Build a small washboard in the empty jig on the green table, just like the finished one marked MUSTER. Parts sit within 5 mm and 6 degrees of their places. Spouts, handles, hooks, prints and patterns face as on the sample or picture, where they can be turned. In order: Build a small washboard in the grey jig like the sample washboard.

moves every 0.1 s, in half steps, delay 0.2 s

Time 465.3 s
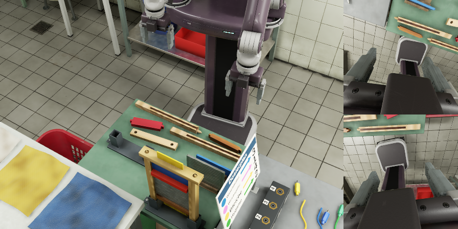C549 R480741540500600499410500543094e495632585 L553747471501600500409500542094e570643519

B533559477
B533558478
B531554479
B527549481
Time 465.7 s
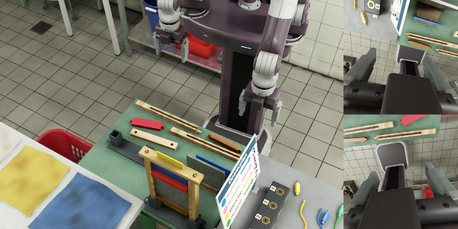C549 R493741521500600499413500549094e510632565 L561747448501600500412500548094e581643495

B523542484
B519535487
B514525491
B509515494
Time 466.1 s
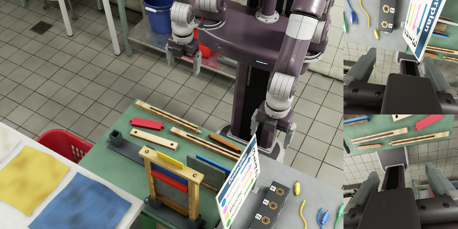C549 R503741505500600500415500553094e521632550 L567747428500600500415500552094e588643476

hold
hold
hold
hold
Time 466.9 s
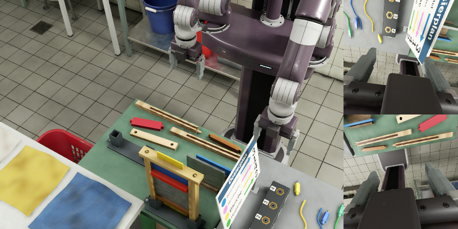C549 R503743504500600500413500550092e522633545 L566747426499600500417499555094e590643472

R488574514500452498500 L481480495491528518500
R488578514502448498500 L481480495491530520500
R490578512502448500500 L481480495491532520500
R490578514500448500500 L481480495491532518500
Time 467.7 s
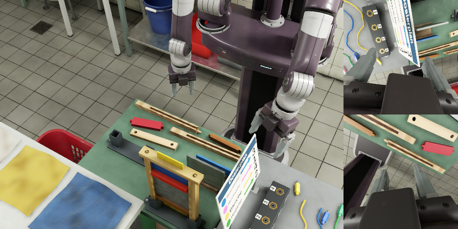C549 R498776508501600502402502481052e507651523 L558740424472596493448491585094e595640476

R493580517498448498500e470574477 L482482499489528518500e504498501
R492580515498448500500 L484486501490524516500
R493578517498448500500 L490490504494518511500
R493578519496448501500 L495494505497510507500
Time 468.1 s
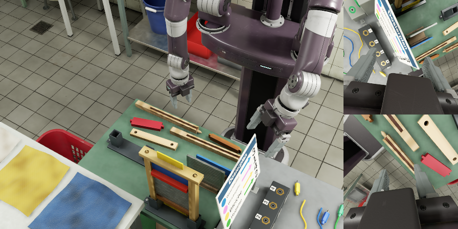C549 R496793511501600502416502445052e501667517 L554736423459591493468493594094e597639477

R495576519496450501500 L498496502498504502500
R496562515496460503500
R496546511496470503500
R497524507498482502500
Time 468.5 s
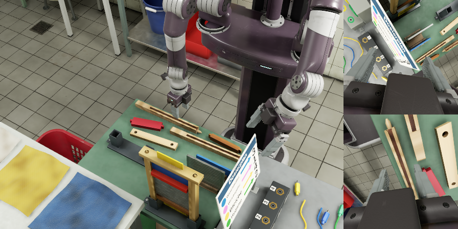C549 R495810515501600501440501420052e500683521 L553736423456590493472494596094e597639477

hold
hold
hold
hold
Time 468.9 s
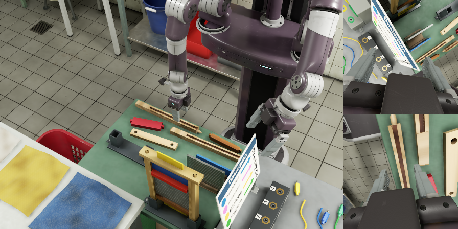C549 R495813516500600501447500415052e501686523 L553736423456590493472494596094e597639477

hold
R500498502 L501498504
L501496506
hold
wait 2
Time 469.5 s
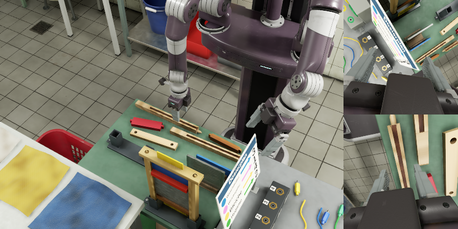C549 R495813516500600500447500415052e501686523 L553736424456590493472494596094e597639477

R498522502498500498500
R498546502496500499500
R498556502
R500550500
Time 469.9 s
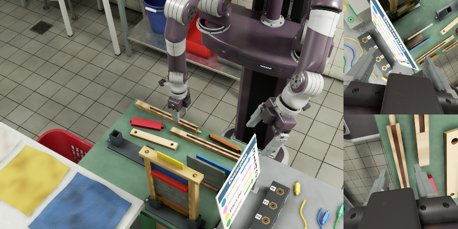C549 R494818516500600499447500415052e499691523 L553736424456590493472494596094e597639477

R500540500
R502528502
R500514502
hold
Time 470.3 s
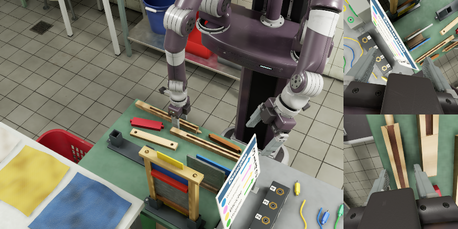C549 R494827516500600499447499415052e499700523 L553736424456590493472494596094e597639477

hold
hold
R502498502500502500460
R502500502500502500460
R500500500500500500460
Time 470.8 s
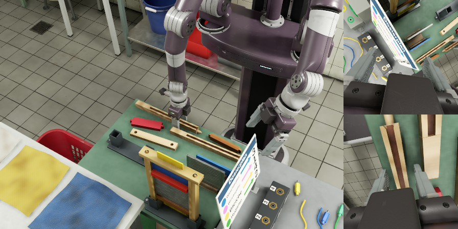C549 R494827516500600499446499416052e499701523 L553736424456590493472494596094e597639477

R500498502500500500477
hold
hold
R498480498498502500500
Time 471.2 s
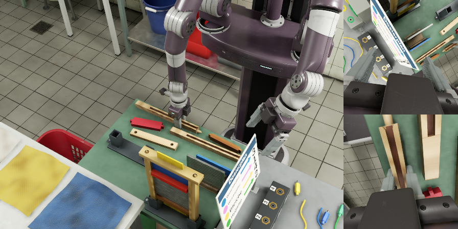C549 R494828516500600499446499416023e499701523 L553736424456590493472494596094e597639477

R493448493494506503500
R485424482490514504500
R475418474483522505500e501426518
R468426467479528508500e502438522 Le500502500
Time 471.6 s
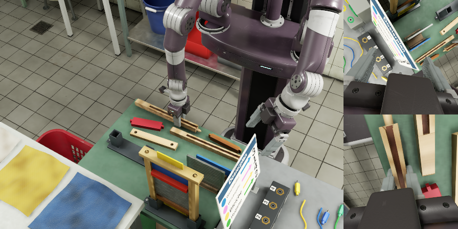C549 R493821515499600496443496418023e499692524 L553736423456590493472493596094e597639477

R464438465477532510500e505450519
R467452471481528509500e502464510 Le500502498
R470460477483522509500e501472508 Le500500498
R482476487489516506500
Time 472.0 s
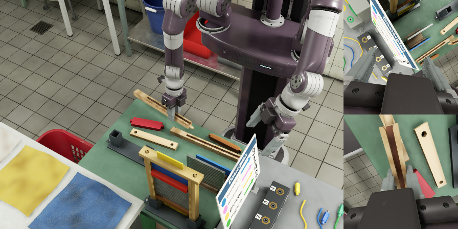C549 R486806508492598482428481433023e500680528 L553735424456590493472494596094e597639477

R491488495
hold
hold
hold
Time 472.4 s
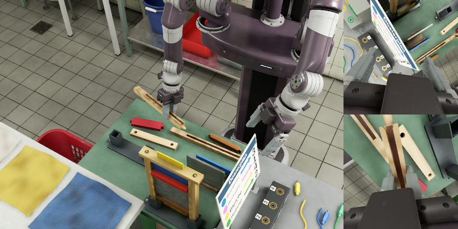C549 R483802505487596476423475441023e500678529 L553735424456590493472494596094e597639477

R484484488491514508500e502492500 Le500502500
R467468475482528513500e507486503
R454458469476538516500 L502498502
R448456468473542519500
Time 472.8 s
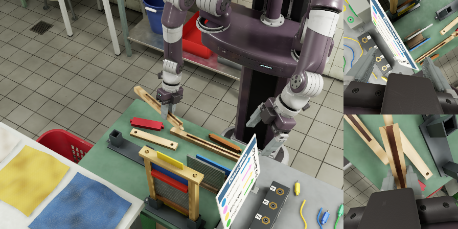C549 R479799502480594472419468451023e500677529 L553736424456590493472493596094e597639477

R444452471471542523500
R445450473471544523500
R445448477471544523500
R446448479472542525500e507496481 Le500502500
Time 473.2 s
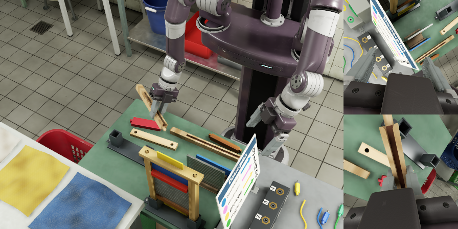C549 R468789496457582463415450486023e504674530 L553736424456590493472494596094e597639477

R446448483472542525500e509500478
R451450486472542525500e513504480
R451446486470542525500e513508480
R452444490470542525500
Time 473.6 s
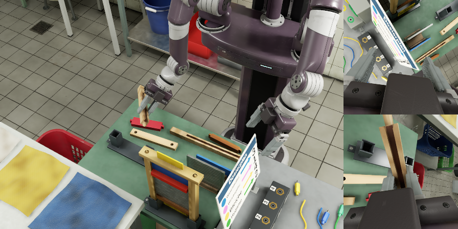C549 R455778491430563466428436529023e506674526 L553736423456590493472494596094e597639477

R454446491470542525500
R456446493470540525500
R459448495470540527500
R459446497470542527500
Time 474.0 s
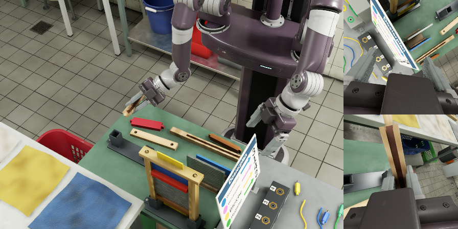C549 R447768490414545476450436558023e508676522 L553736424456590493472494596094e597640478

R464446500470540525500
R466448502468540526500
R470448501468540528500
R472450503470540527500
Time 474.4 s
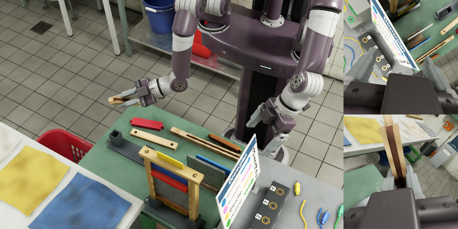C549 R438757489403525496482446582023e508680517 L553736423456590493472494596094e597640478

R474452504470540525500
R477456506468538526500
R479458508468538526500
R481464509468540526500
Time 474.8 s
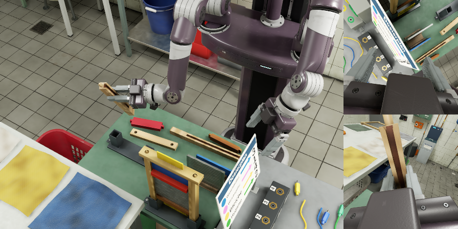C549 R432747490403507524521470593023e507685512 L553736423456590493472494596094e597640478

R481476509468540526500
R486492511471536523500
R491518510478526516500
R497538507487514508500
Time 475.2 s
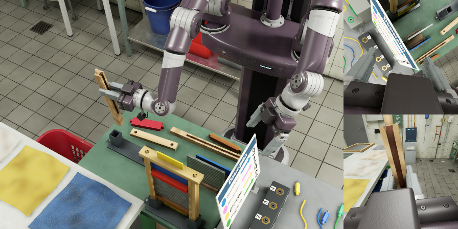C549 R429743492412500547547493588023e502693506 L553736423456590493472494596094e597640478

R499530504495506505500
R500510502
hold
hold
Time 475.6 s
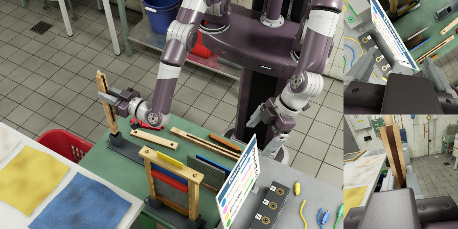C549 R428749492416499554554501584023e500701504 L553736423456590493472494596094e597640478

hold
hold
R499500508
R498506512
R500518510
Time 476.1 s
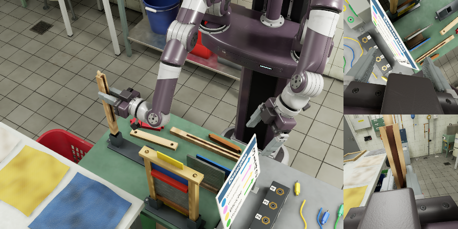C549 R428749493416499553553501585023e500701504 L553736423456590493472494596094e597640478

R501530506
R500538502
R500546502
R502556502500498498500
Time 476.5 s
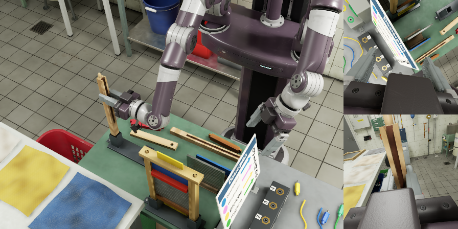C549 R428756494416499554554501584023e500706504 L553736423456590493472494596094e597640478

R502560502
R502550502
R500534502
R502516502
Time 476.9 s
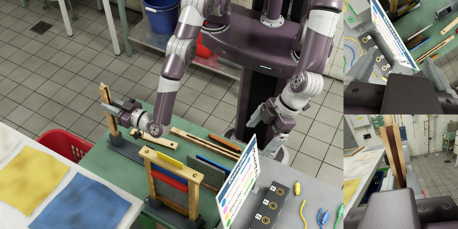C549 R428768494415499553553501585023e499716503 L553736423456590493472494596094e597640478

hold
hold
hold
R500502502500500498523
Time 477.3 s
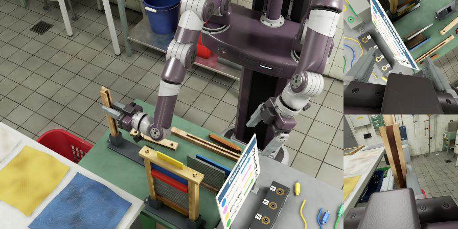C549 R428769494415499553553501585023e499718503 L553736424456590493472494596094e597640478

hold
hold
hold
hold
hold
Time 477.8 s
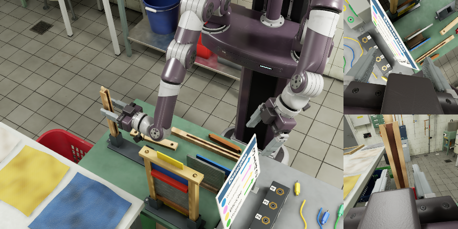C549 R428769494415499553553501585046e499718503 L553736423456590493472494596094e597640478

hold
hold
hold
hold
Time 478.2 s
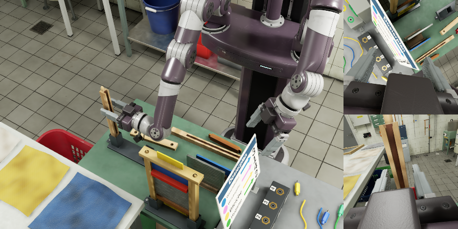C549 R428769494415499553553501585046e499718503 L553736423456590493472494596094e597640478

hold
hold
R530498485500500500508 L500498502500500500460
R559496466504498499500 L500498502500500500460
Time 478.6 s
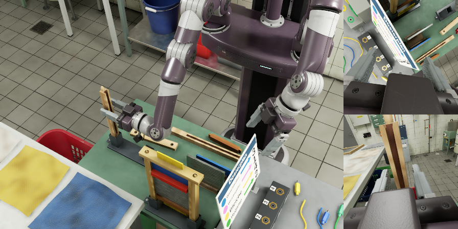C549 R428769494415499553553501585046e499718503 L553736423456590493472494596094e597640478

R576494457518488501500e550510484 L502498502500500500461
R576490459535478500500e553510489
R565490467543474501500
R551492477547472500500 L499502506
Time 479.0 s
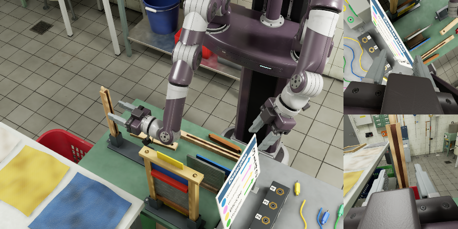C549 R440769486412495548548493588054e509719500 L553735423456590493472493596038e597639477

R542496485549472500500 L486514523495506493500
R540498487549472502500 L470526541491512483500
R539500490547472502500 L461540559488518478500
R537500492547472502500 L457550568486520476500
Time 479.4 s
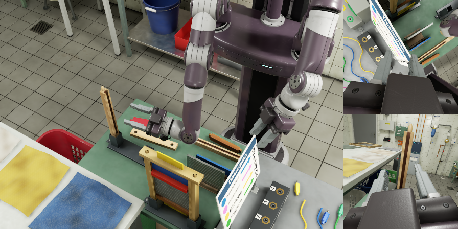C549 R451767481405482525530462588054e516718500 L551738426459591493475497597037e594639478

R537500492547472502500 L457558572484522476500
R537502492547472502500 L461564571485522480500
R537504494545472503500 L467570568486522486500
R540506495545472503500 L472576563488522490500
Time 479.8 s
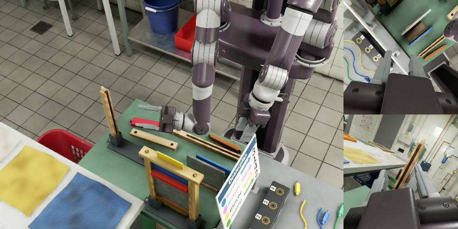C549 R459768479403477497513434574054e520716501 L542749440475596488490510599037e583641482

R542506497547472502500 L478582560493522493500
R540506497545472503500 L481582558496522499500
R535506500535476504500 L487568547498520502500
R527504502525482504500 L492552536503516504500
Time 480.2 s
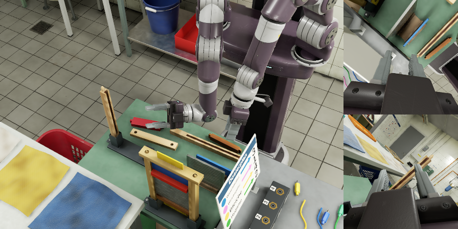C549 R467769478407481469501413548054e524712503 L536767452480597485507517598037e570650481

R523502502521486503500 L493542530505512505500e533560529
R523502502523486502500 L495542531505512505500
R529504503529480503500 L492558538509518507500
R538506508537474506500 L488574549514524512500
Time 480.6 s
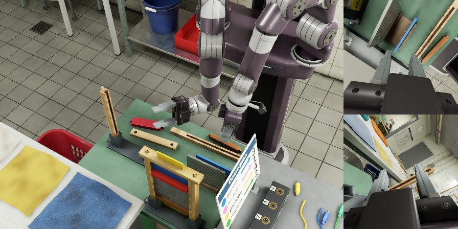C549 R473771478412487454498405530054e525709504 L534778460476596488518517597037e574663487

R540508512536472506500 L489584557519526515500e519596507
R534506511529478505500 L493580556521526517500
R519504507517486503500 L492578550521526517500
L491572546521526519500
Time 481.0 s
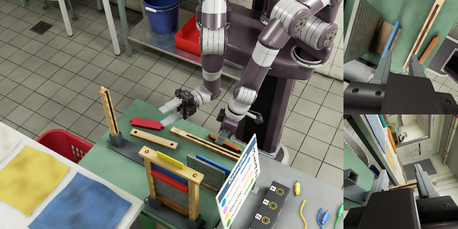C549 R481772479422498437499400505054e526706505 L531794470467594503533508594037e577682488

L495562541519522517500
L499546533514516514500e484550474
R500498502500500502500 L501526518508508509500
hold
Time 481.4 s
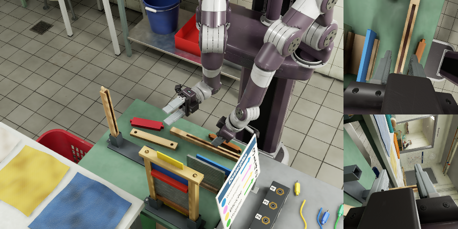C549 R482773479425500434499400500054e525706505 L529809479459588522548500588037e574695483

R502498502500500500500 L500498502500500502500
R502498502
L500500500
L498516500500500502500
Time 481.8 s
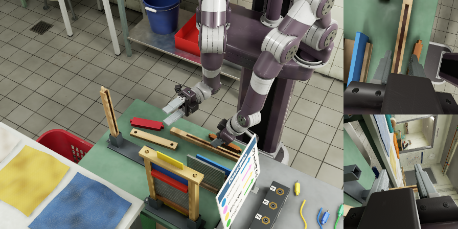C549 R482773480425500434500400500054e525706505 L529811481457587525550500586037e574696482

L496538501500502502500
Re500500498 L496550501500502502500e479546481
L498548500
L500542502
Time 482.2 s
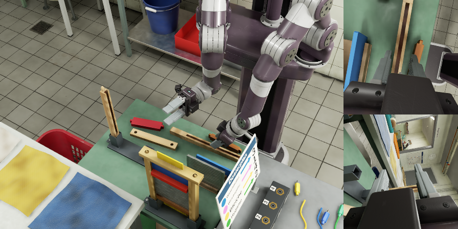C549 R482773480425500434500400500054e525706505 L529816481456586526551500586037e572703480

L500530502
L502516502
hold
L502500500
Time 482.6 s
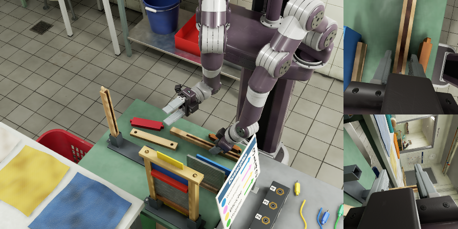C549 R482773480425500434500400500054e525706505 L528825481456586526551500586037e570709479

hold
L500498502500500500463
L500498502
hold
hold
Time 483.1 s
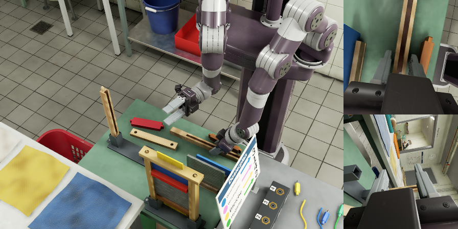C549 R482773480425500434500400500054e525706505 L528825481456586526551500586023e570710479

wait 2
Re501498508 L497468496500500498500
L494436491497500494500
L484420474488500488500
L475422462483500481500
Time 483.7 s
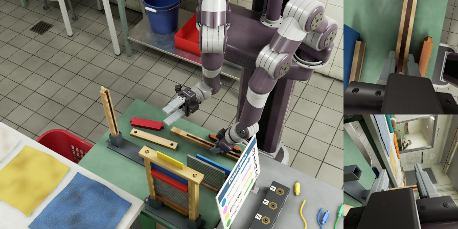C549 R482772479425500434500400500054e525705506 L528821480457586526551500586023e570703479

L470424454476498478500
L474432456472498478500
L477436457469496483500
L477440459468496489500
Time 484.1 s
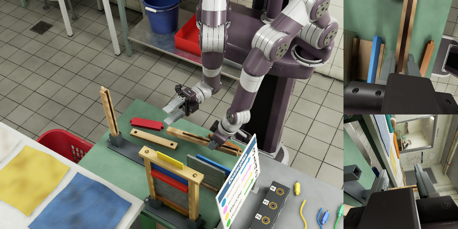C549 R482773480425500434500400500054e525705506 L524805472470595512550505586023e562685480

L470436464472498501500
L457434471478500514500
L434442479494502525500
L416456483513502528500
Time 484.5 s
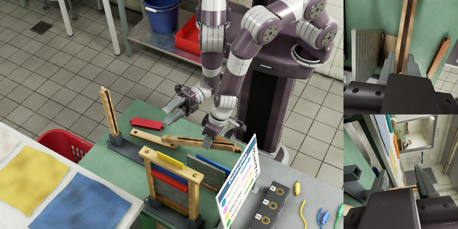C549 R482773480425500434500400500054e525705506 L518793463474596491549521585023e558673484

L409464489524504524500
L408466495530506519500
L416458506535508513500
L428448516536510506500
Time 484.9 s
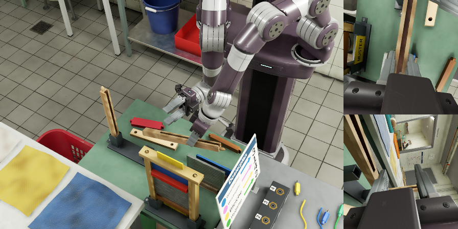C549 R482773480425500434500400500054e525705506 L501784460458591501547521586023e558676480

L444450517529510501500
L460458515522508498500
L479474508512504498500
hold
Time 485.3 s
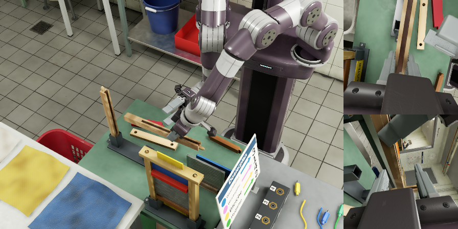C549 R482773480425500434500400500054e526705506 L487775462457587523553503585023e553676476

hold
hold
hold
R483498485498500500500
R464498465
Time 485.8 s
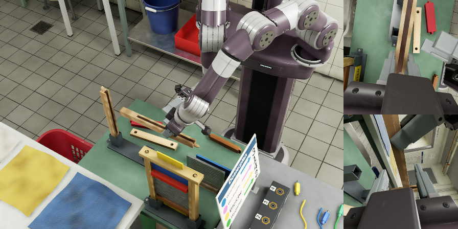C549 R482773480425500434500400500054e525705506 L485773463458587527553500585023e553677476

R455498459498500500500 L500498502
R457498462498500498500
R467498471
R476496480
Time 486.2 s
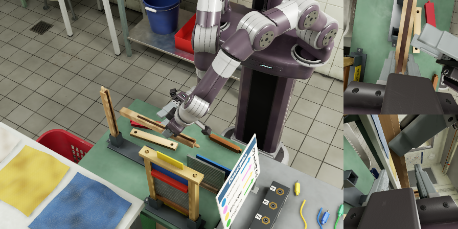C549 R473773472425499434500400502054e517705505 L485773463458587527553500585023e553677476

R488496490
hold
hold
hold
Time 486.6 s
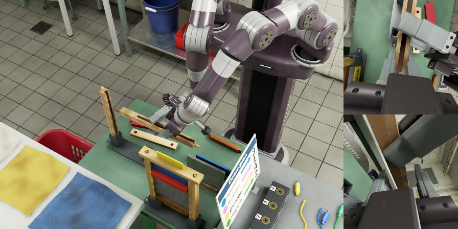C549 R470773469425499434499400502054e514705505 L485773463458587526553500585023e553677476

hold
hold
R504498501
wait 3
R502498502500500502460
